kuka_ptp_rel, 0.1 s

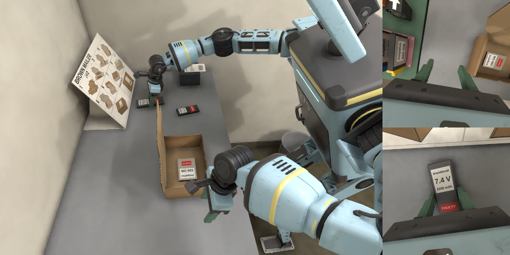R joints 106 31 -98 43 -88 60 4, 706 -357 18, 26 3 -97, 16 -99 1, 51. L joints 143 55 -124 116 -94 66 61, 503 289 153, 26 1 -97, 3 -100 0, 60. Torso joints 419. Base. Camera 567 600 801, -5 -69 -72, -100 7 0

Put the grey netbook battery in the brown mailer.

R: PTP_REL {A1 2.34, A2 1.46, A3 0.03, A4 2.99, A5 -0.34, A6 2.08, A7 1.51}
R: GRIP(41.9)
L: PTP_REL {A1 0.05, A2 0.10, A3 -0.01, A4 0.14, A5 -0.05, A6 0.02, A7 0.05}
